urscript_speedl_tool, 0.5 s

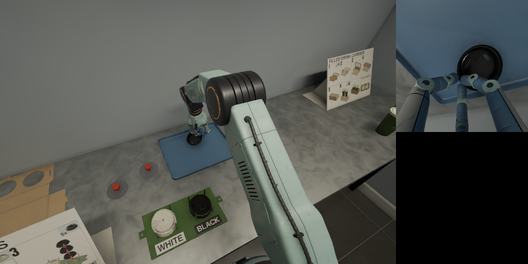R 13 634 622, 16 98 8, -82 8 56, 7, tips 0 -15 146, 5 3 145, -11 6 145. Base. Camera 685, 0 71 70, 100 0 0

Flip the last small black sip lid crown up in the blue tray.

speedl(in_tool([0.034, -0.084, -0.055, 0.41, -0.92, -0.13]), a=5)
rq_move(255)
set_thumb([0.000, 0.000, 0.000])
set_index([-0.002, -0.001, -0.001])
set_middle([0.000, 0.000, 0.000])
set_base([0.000, 0.000, 0.000])
